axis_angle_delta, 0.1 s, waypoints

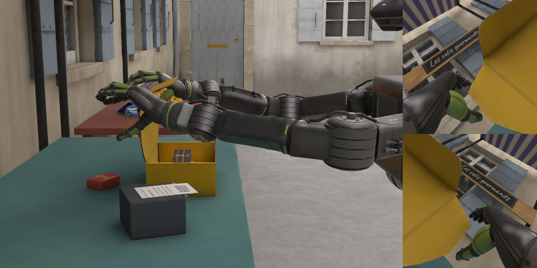R 751 -204 201, 85 23 -47, 39 32 87, 88, tips 15 -5 125, 21 98 125, 4 98 125, -13 99 122, -27 98 106. L 757 185 202, 85 -24 -47, -38 32 -87, 76, tips 15 -4 126, 21 -92 128, 4 -98 125, -13 -98 121, -28 -99 105. Base. Camera 542 1395 390, 2 -98 -18, -100 -2 -1

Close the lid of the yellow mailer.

right position: 0.0 0.0 -0.1; rotation: -0.90 -0.25 -0.35 0.7; gripper: 8.8; thumb: 0.0 0.0 0.0; index: 0.0 -0.1 0.0; middle: 0.0 0.0 0.0; ring: 0.0 0.0 0.0; little: 0.0 0.1 -0.1
left position: -0.1 0.0 0.1; rotation: -0.75 -0.24 0.61 0.1; gripper: 7.4; thumb: 0.0 0.3 -0.1; index: 0.0 -0.5 -0.2; middle: 0.0 0.0 0.0; ring: 0.0 0.0 0.0; little: 0.0 -0.1 0.0
base: 0.0 0.0 0.0
